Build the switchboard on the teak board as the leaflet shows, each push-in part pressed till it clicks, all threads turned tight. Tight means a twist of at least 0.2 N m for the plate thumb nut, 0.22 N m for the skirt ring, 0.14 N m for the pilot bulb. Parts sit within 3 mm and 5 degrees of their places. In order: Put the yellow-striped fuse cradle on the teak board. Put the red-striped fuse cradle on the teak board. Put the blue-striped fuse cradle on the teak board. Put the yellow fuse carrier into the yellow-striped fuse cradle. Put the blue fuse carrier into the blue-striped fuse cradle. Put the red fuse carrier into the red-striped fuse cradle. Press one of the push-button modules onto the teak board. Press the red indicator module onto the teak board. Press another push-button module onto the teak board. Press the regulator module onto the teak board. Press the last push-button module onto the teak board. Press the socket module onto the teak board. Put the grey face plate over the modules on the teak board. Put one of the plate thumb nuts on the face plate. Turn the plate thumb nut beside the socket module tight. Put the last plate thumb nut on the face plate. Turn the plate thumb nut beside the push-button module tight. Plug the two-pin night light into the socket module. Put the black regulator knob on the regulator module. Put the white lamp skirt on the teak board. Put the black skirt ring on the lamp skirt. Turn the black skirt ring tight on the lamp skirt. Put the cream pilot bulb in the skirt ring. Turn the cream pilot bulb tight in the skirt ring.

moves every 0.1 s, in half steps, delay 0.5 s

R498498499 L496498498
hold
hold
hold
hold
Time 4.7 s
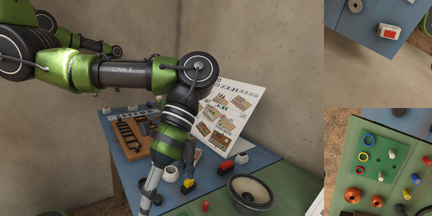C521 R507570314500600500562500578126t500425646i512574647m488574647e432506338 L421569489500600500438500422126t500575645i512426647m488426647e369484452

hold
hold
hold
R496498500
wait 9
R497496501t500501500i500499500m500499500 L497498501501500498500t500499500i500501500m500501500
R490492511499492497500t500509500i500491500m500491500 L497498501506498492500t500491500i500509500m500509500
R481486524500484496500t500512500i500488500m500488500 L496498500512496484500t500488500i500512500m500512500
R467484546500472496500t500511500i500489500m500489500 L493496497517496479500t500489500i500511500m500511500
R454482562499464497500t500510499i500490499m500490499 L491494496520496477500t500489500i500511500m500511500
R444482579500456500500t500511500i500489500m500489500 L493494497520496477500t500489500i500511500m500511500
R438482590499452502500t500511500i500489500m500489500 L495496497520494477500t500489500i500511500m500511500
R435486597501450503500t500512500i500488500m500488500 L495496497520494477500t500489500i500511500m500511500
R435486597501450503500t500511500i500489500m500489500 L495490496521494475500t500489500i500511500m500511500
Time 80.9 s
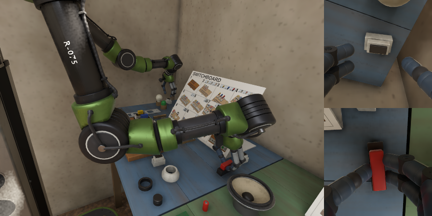C521 R559591363520597513553500415010t500486644i512513646m488513647e472548333 L515583535508599507436500577057t500538645i512464646m488464647e453519466

hold
R497498501
Rt500526486m500476488 L498498499
hold
hold
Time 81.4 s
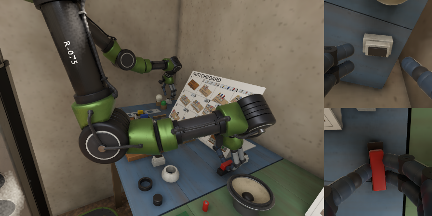C521 R559591363520597513553500415010t500486644i512513646m488513647e472548333 L516585535509599508437500578057t500538645i512464646m488464647e452519466

R497482501
R494464504
R479442516502504496500
R462430533
R435432555499504497500
R417438575497502501500
R401452590
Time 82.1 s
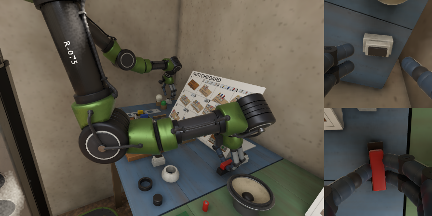C521 R559590363520597513553500415010t500486644i512513646m488512647e472548333 L516585535509599508437500578057t500538645i512464646m488464647e452519466

R394460595497502501500
R391470596498504499500
R388476597498504499500
R388480597498504499500
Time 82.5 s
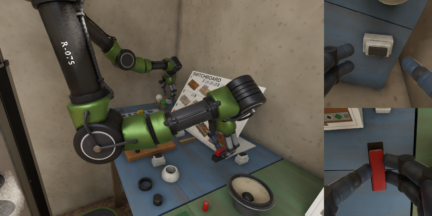C521 R553580369522597512551499414010t500486644i512513646m488512647e468549333 L516585535509599508437500578057t500538645i512464646m488464647e452519466

R387482599498504499500
R389484600498504499500
R389486600498504499500
R389488600498504499500
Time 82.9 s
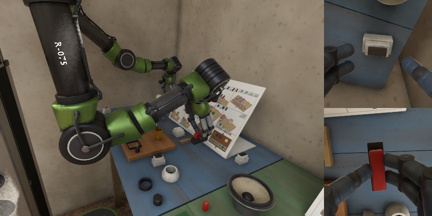C521 R537574384522597510550497413010t500486644i512513646m488512647e459550333 L516585536509599508437500578057t500538645i512464646m488464647e452519466

R387490599
R387494599500504500500
R391502596500504500500
R399516589498504499500
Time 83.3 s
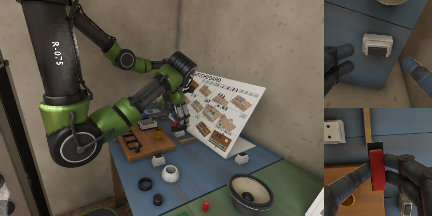C521 R519571400523597507547495412010t500486644i512513646m488512647e453550330 L516585535509599508437500578057t500538645i512464646m488464647e452519466

R414530576
R439542553500502500500t500525487i500477488
R465544530
R486534511
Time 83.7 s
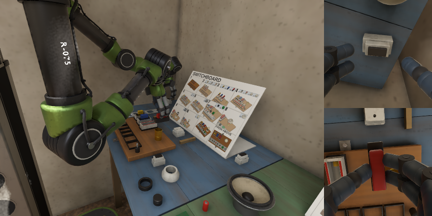C521 R501570417524597505545493411010t500486644i512513646m488512647e454550331 L516585536509599508437500578057t500538645i512464646m488464647e452519466

hold
hold
hold
hold
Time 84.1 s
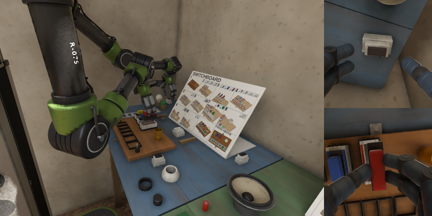C521 R488574429525597503544492410010t500486644i512513646m488512647e455550335 L516585536509599508437500578057t500538645i512464646m488464647e452519466

hold
R497500496
R498502495501498498500
R498504495
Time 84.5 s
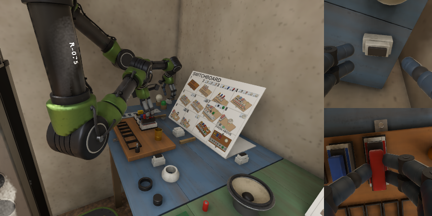C521 R487578430525597504544492410010t500486644i512513646m488512646e455550334 L516585536509599508437500578057t500538645i512464646m488464647e452519466

R500506496
R499510497
R499512497
R499514497
R498512499
R497514496
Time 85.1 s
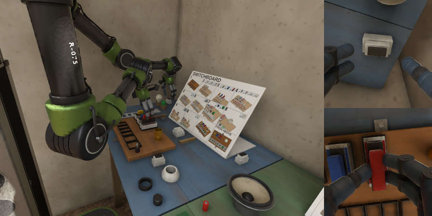C521 R487578429525597504544492411010t500486644i512513646m488512646e455550333 L516585536509599508437500578057t500538645i512464646m488464647e452519466

R499514497
R499516497
R499518497
R499518497
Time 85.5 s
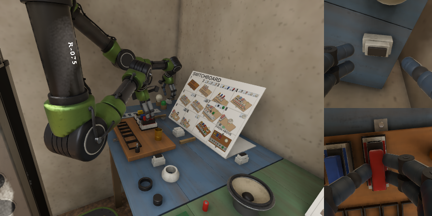C521 R488580429525597504544492411010t500486644i512513646m488512646e455550332 L516585536509599508437500578057t500538645i512464646m488464647e452519466

R497520496
R499522497
R499524497
R499522497499500502500
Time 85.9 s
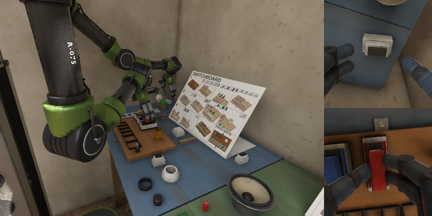C521 R487582429525597504544492411009t500486644i512513646m488512646e454550332 L516585535509599508437500578057t500538645i512464646m488464647e452519466

hold
Rt500527485i500479490m500477489
hold
hold
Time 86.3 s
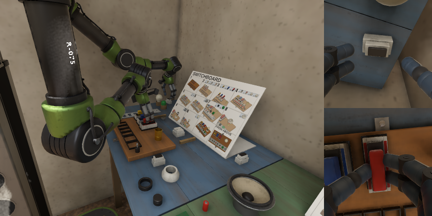C521 R487583429526597505544493411009t500486644i512513646m488512646e454550332 L516585535509599508437500578057t500538645i512464646m488464647e452519466

R498510495
R498504495t500520490i500483493m500482492
R498502495t500507497i500494498m500493498
Rt500499500i500501500m500501500
Rt500498500i500502500m500502500
Rt500497500i500503500m500503500
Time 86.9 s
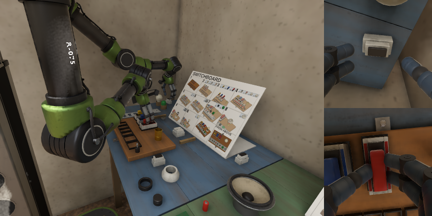C521 R487584429525597505544493411009t500487643i512514646m488513646e454550332 L516585535509599508437500578057t500538645i512464646m488464647e452519466

Ri500503500m500503500
Rt500498500
hold
R499498497 L499500497
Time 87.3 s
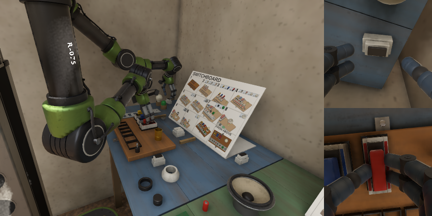C521 R487584429525597505544493411013t500485644i512515646m488515647e454550332 L516585536509599508437500578057t500538645i512464646m488464647e452519466

R499486497t500499501i500501500m500502500 L499512497
R501472498t500498501 L499524497
R507458495500504500500t500497501i500502500m500502500 L499536497500502500500
R519454489499510502500t500494501i500505501m500505500 L499542497
R542460478499520506500t500486501i500513501m500513500 L499538497
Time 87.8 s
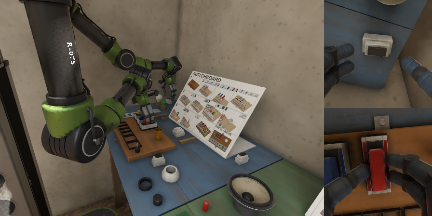C521 R487584429525597504544493411019t500482644i512518646m488518647e454550331 L516585536509599508437500578057t500538645i512464646m488464647e452519466

R565472467500530509500t500484500i500516500m500516500 L497532496t500496500i500504500m500504500
R584486456500538513500t500487500i500513500 L497520496t500488500i500512500m500512500
R593496450500542513500 Lt500488500m500512500
R598502445500546513500 Lt500496499i500503499m500503499
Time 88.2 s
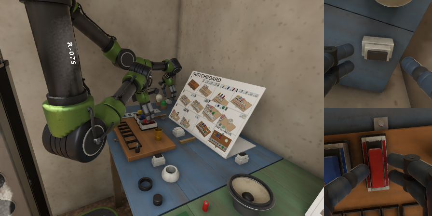C521 R488581429525597504544493411022t500480645i512519646m488519647e454550332 L516588535509599508437500578057t500538645i512464646m488464647e453519467

R600506444500546513500 Lt500487496i500509498m500510497
R600510444502546514500 Lt500476491i500518495m500518495
R600512446503546512500 Lt500470488i500524493m500524493
R600512446505546512500 Lt500472489
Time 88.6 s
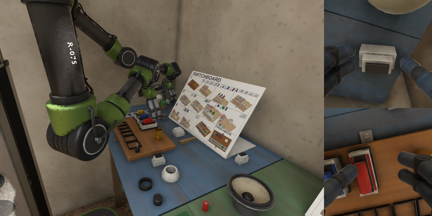C521 R496576425521598501532494405051t500465645i512533647m488534647e455550334 L516594535509599508438500578049t500534646i512467646m488467647e454517467

R600514446504546511500 Lt500472489i500525492m500525492
R592516449504544511500
R583516453505538509500
R564516464505530507500
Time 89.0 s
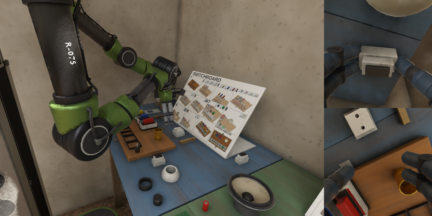C521 R512577416512599497507496400057t500463645i512536647m488536647e457550335 L516595535509599508438500578039t500528645i512472646m488472646e454517467

R547516472505522504500
R526512484501514503500
hold
hold
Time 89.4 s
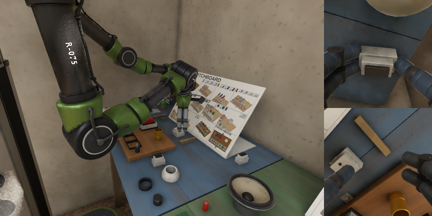C521 R528579407504600498482499402057t500462645i512536647m488536647e460550337 L516595535509599508438500578038t500527644i512472646m488472646e454517467

hold
hold
R499498497
hold
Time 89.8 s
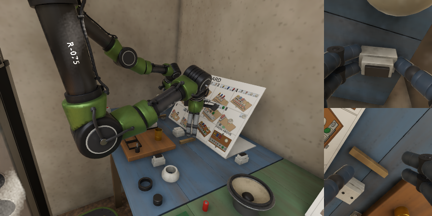C521 R537582403500600500468500405057t500462645i512536647m488536647e463549337 L516595535509599508438500578038t500527644i512472646m488472646e454517467

L497496496
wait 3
L499482497
L497462496
L495434491500504500500
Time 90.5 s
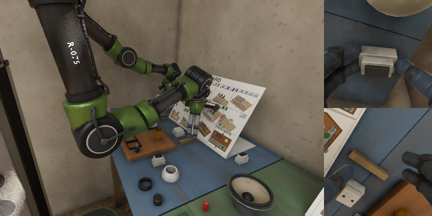C521 R537582402500600500467499406057t500462645i512536647m488536647e463549337 L516595535509599508438500578038t500527644i512472646m488472646e454517467

L488414483500508500500
L477398464500518500500
L463394444500526500500
L451406423498538499500
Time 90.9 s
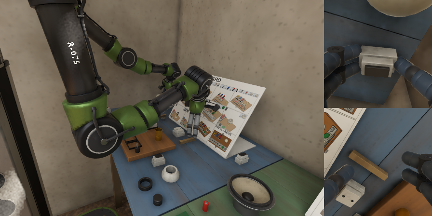C521 R537582402500600499467499406057t500462645i512536647m488536647e463549337 L516594535509599508437500578038t500527644i512472646m488472646e454517467

L442422409498544499500
L439446401498550499500
L435462400499552502500
L436478398499552502500
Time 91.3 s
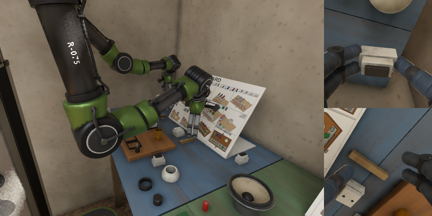C521 R537582402500600499467499406057t500462645i512536647m488536647e463549337 L514580532510599507442500581038t500527644i512472646m488472646e449523464

L436486398499552502500
L436492398500552500500
L437496401498552499500
L437498401498550499500
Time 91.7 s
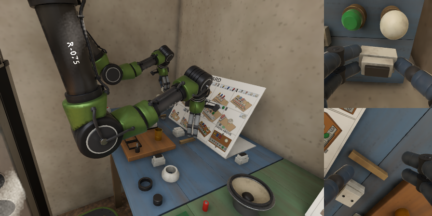C521 R537582402500600500467499406057t500462645i512536647m488536647e463549337 L505568518512599504463501593038t500527644i512472646m488472646e438535454

L437500401497550501500
L437498401499550502500
L437498401499550502500
L437498401498552499500
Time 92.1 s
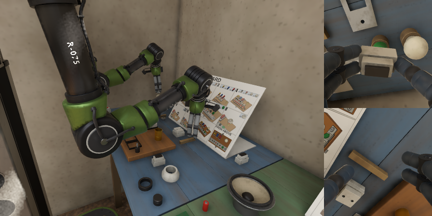C521 R537582402500600500467499406057t500462645i512536647m488536647e463549338 L495566502512599501491500600037t500527644i512472646m488472646e425544443

L437500401498552499500
L435500400498552499500
L435500400499550502500
L437502401497550501500
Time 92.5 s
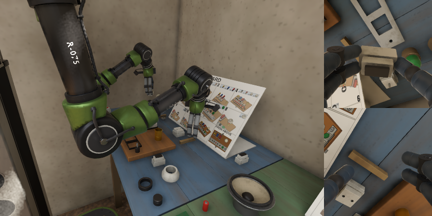C521 R537582402500600500467499406057t500462645i512536647m488536647e463549338 L485566486512599497519501598037t500527644i512472646m488472646e410549433

L437506401497550501500
L437512401498550499500
L438520399498550499500
L438534399498552499500
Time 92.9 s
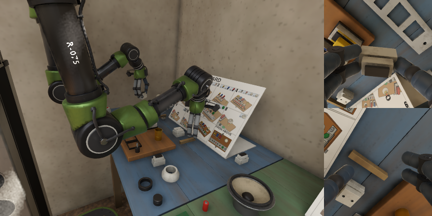C521 R537582402500600500467499406057t500462645i512536647m488536647e463549338 L475566470510599494546501589037t500527644i512472646m488472646e395550424

L438548403499550502500
L446568418499542502500
L459580438498532499500
L475578461498520499500
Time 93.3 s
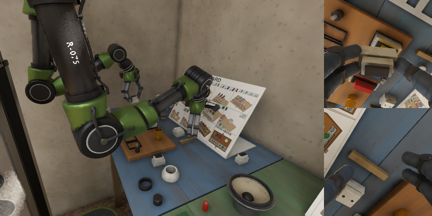C521 R537582402500600500467499406057t500462645i512536647m488536647e464549338 L465567454508599491569501573037t500527644i512472646m488472646e379548417

L485566480
L494540490
L497520496
hold
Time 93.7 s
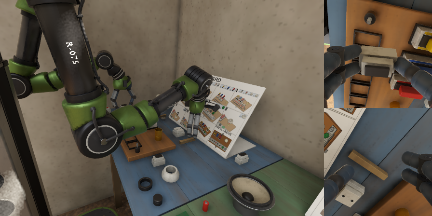C521 R537582402500600500467499406057t500462645i512536647m488536647e464549338 L456575439504599489585502552037t500527644i512472646m488472646e360542415

hold
L498500499
hold
hold
